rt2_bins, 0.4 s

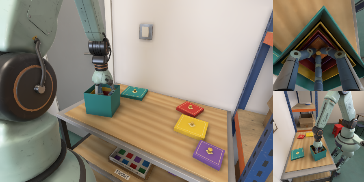R 384 60 72, 1 -1 -100, -40 92 -1, 15, tips 0 -16 146, 13 7 146, -14 8 146. Base. Camera -174 -293 417, 86 28 -43, 32 -95 3

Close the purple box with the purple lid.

0 128 128 145 128 128 128 220 128 127 128 129 128 128 127 129 128 128 128 128
